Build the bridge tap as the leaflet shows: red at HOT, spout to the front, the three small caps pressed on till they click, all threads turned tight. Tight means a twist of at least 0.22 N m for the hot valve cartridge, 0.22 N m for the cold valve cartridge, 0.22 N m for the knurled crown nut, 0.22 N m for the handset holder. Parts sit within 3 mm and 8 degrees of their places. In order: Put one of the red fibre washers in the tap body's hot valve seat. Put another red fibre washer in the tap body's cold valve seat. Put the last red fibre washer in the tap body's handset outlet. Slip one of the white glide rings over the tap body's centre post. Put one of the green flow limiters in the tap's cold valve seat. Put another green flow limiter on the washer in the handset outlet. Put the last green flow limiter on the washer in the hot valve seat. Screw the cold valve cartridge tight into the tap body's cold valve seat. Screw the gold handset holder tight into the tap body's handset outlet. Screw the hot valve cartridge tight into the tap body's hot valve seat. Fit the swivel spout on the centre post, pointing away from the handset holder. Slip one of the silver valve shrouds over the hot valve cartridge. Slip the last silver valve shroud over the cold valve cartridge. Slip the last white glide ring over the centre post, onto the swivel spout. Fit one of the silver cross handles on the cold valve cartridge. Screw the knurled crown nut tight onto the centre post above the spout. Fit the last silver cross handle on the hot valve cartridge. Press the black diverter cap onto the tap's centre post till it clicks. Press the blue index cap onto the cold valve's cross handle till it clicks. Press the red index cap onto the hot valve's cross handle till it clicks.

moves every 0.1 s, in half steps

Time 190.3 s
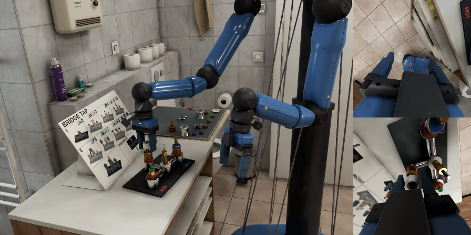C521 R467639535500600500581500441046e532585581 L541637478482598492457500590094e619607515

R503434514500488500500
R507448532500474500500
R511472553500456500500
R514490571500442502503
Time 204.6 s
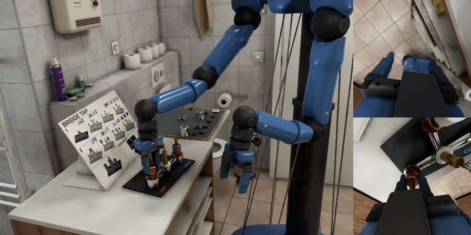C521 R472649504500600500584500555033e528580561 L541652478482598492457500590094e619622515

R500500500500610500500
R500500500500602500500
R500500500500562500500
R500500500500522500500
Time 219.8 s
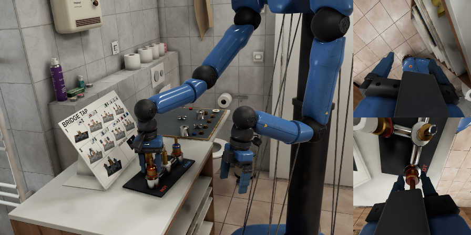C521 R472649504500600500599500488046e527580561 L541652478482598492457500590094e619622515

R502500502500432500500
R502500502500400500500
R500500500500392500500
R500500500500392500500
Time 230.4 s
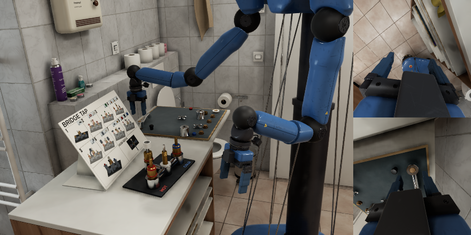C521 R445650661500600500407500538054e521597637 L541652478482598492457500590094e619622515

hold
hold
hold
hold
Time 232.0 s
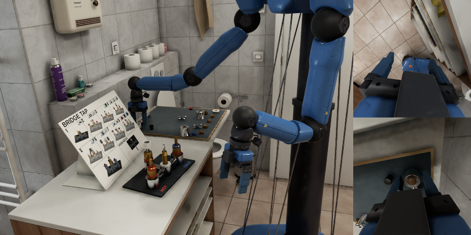C521 R445665661500600500406500535054e520596637 L541652478482598492457500590094e619622515

hold
R500502500
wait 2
R500498500500500500475
hold
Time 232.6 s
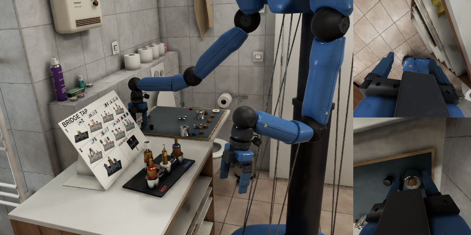C521 R445666661500600500406500535054e520596637 L541652478482598492457500590094e619622515

hold
hold
hold
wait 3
R500496500 L500494500
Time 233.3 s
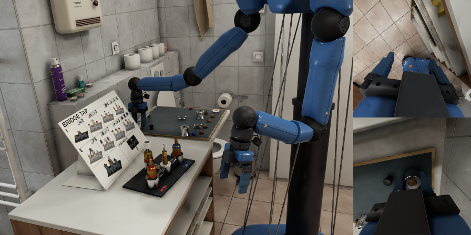C521 R445666661500600500406500535040e520596637 L541652478482598492457500590094e619622515

R500482500e500484500 L500482500e500482500
R500462500e500464500 L500466500e500464500
R500444500e500454500 L502454500e500456500
R500442500e500458500 L504450500e498458498
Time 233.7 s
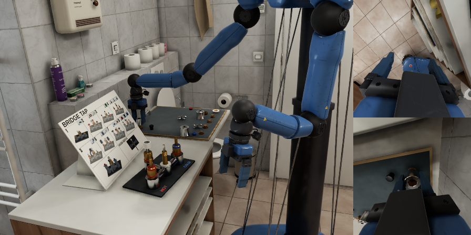C521 R445660661500600500406500535040e520590637 L540645478482598491457500590094e618616515

R500448500e500460500 L502452500e498460498
R500458500e500460500 L500462500e500460500
R500474500e498464500 L498478500e504466502
L500494500
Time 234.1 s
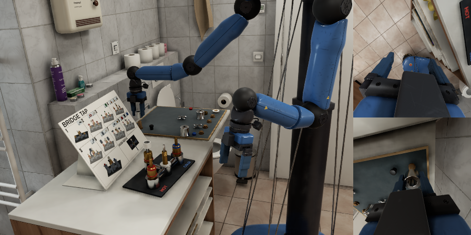C521 R445651661500600500406500535040e520581637 L540637478482598492457500590094e619608515

hold
hold
hold
hold
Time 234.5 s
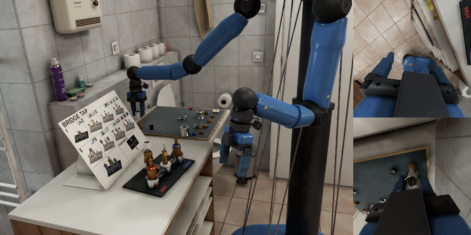C521 R445651661500600500406500535040e520581637 L540637478482598492457500590094e619607515

R504484496
R509472487502504500500
R525466462502512500500
R541466438502518498500
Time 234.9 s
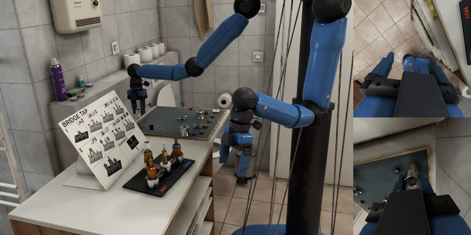C521 R447647657500600500408499539040e524585634 L540637478482598491457500590094e619607515

R551472421500524498500
R553478413500526500500
R550482409500528500500
R546482410500530498500
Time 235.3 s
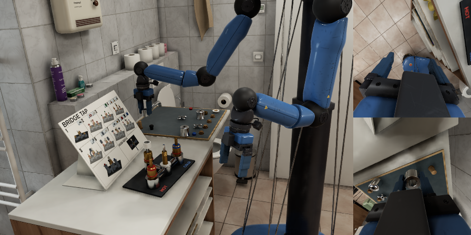C521 R458642639499600501417499556040e536595625 L541637478482598492457500590094e619607515

R542484408500532500500
R538484406500532504500
R534482407499532508500
R530480407497532512500
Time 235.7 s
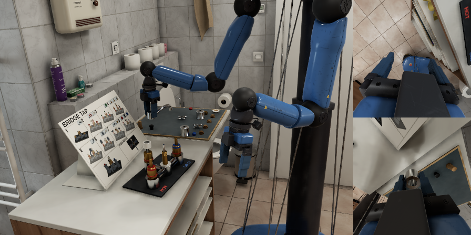C521 R466638619496600501434497575040e546601617 L540637478482598491457500590094e619607515

R528480407495532512500
R526480405493532511500
R522480406493532507500
R520480406490534505500
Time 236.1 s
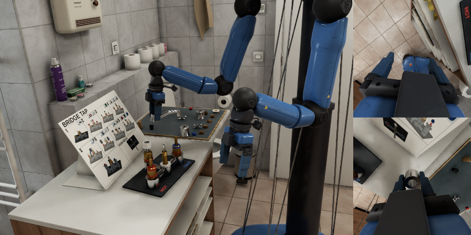C521 R472634598487599499455495589040e553603612 L541637478482598491457500590094e619607515

R520482406488534503500
R518482406488532503500
R518478404490532499500
R518478404490534497500
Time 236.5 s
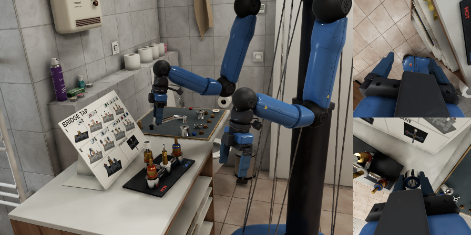C521 R476630578484599495479502598040e554603607 L540637478482598491457500590094e619607515

R516480406488534497500
R512480407488532497500
R510478407488532497500
R510478409486532497500
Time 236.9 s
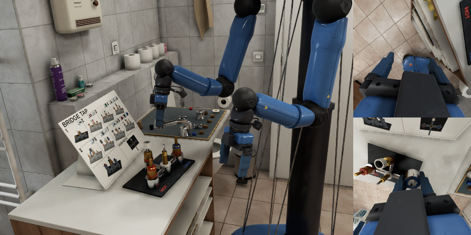C521 R479626557483598490505510599040e552601599 L540637478482598491457500590094e619607515

R512480413489532493500
R513480415493532487500
R511482415495532486500
R509486419497530488500
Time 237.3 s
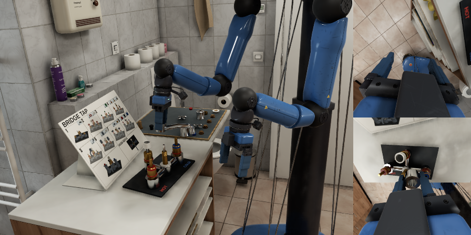C521 R481622538487599489530515594040e547596590 L541637478482598491457500590094e619607515

R510492433503524486500
R510498449510520479500
R509508467512514479500
R506512481511508485500
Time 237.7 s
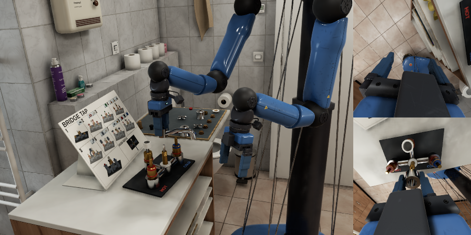C521 R483623526499600496546504589040e540589579 L541637478482598492457500590094e619607515

R503508494507504491500
R502500500
hold
R502498500498500500500
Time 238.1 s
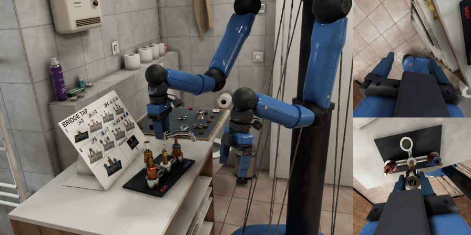C521 R484624525502600500547499588040e539587578 L540637478482598492457500590094e619607515

R502498500
hold
R500498500
R500510500498502498500
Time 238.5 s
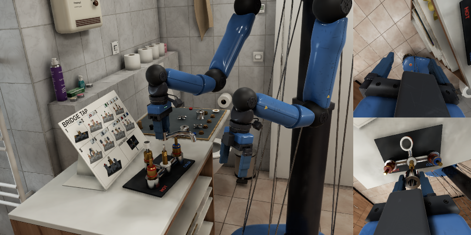C521 R484625525502600499548500588040e539587578 L540637478482598492457500590094e619607515

R498524500
R500540502
R500548502
R502542500
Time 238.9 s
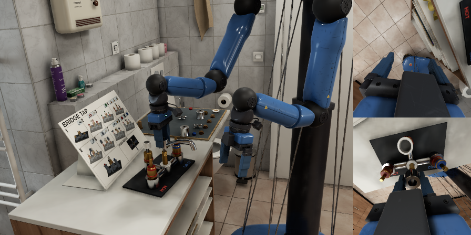C521 R483634525502600499548500588040e540589579 L540637478482598492457500590094e619607515

R502528500
R502522500
R500522500
R500530502
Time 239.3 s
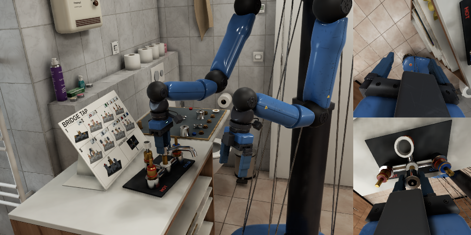C521 R484640525502600499548500588040e541589580 L541637478482598492457500590094e619607515

R500536500
R500540500
R500538500
R500526500
